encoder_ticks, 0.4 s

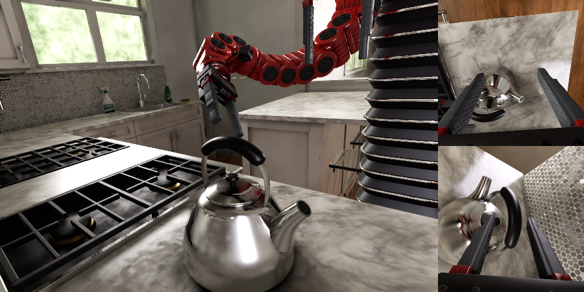R joints 11 17 16 15 77 -30 71, 747 -244 234, 59 61 -53, 75 -18 63, 48. L joints 15 38 -29 3 -159 38 -131, 583 -115 334, 0 0 -100, 0 100 0, 80. Torso joints 852. Camera 1079 20 326, -72 -62 -29, -63 77 -9
2169,2243,2234,2220,2919,1706,2857,48,2222,2477,1720,2085,242,2481,561,80,852

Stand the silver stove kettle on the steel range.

2170,2268,2222,2199,2869,1687,2710,48,2222,2477,1720,2085,242,2482,562,80,852
